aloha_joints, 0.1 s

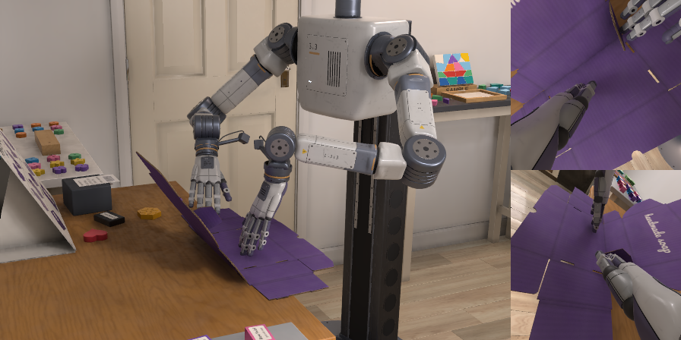R joints 35 35 -56 108 46 -62 4, 481 -55 859, 0 0 -100, 60 80 0, 29, tips 55 104 75, 27 143 97, 4 151 105, -18 145 97, -40 122 85. L joints 41 40 -50 101 57 -93 33, 465 189 871, -54 5 -84, -82 22 54, 30, tips 55 -104 75, 27 -144 96, 4 -154 101, -18 -145 98, -40 -121 88. Torso joints 746. Base. Camera 1541 1381 1493, -62 -73 -28, -77 64 0
[0.709, 0.698, -0.875, 1.765, 0.988, -1.620, 0.580, 0.32, 0.055, -0.104, 0.075, 0.027, -0.144, 0.096, 0.004, -0.154, 0.101, -0.018, -0.145, 0.098, -0.040, -0.121, 0.088, 0.611, 0.602, -0.973, 1.889, 0.800, -1.080, 0.066, 0.30, 0.055, 0.104, 0.075, 0.027, 0.143, 0.097, 0.004, 0.151, 0.105, -0.018, 0.145, 0.097, -0.040, 0.122, 0.085, 0.746, 0.000, 0.000, 0.000]

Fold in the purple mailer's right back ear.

[0.725, 0.666, -0.893, 1.685, 1.024, -1.656, 0.547, 0.29, 0.056, -0.104, 0.074, 0.027, -0.144, 0.096, 0.005, -0.149, 0.106, -0.018, -0.145, 0.098, -0.040, -0.123, 0.085, 0.618, 0.596, -0.974, 1.875, 0.809, -1.080, 0.057, 0.31, 0.055, 0.104, 0.075, 0.026, 0.143, 0.097, 0.005, 0.155, 0.098, -0.018, 0.145, 0.097, -0.040, 0.122, 0.085, 0.745, 0.000, 0.000, 0.000]
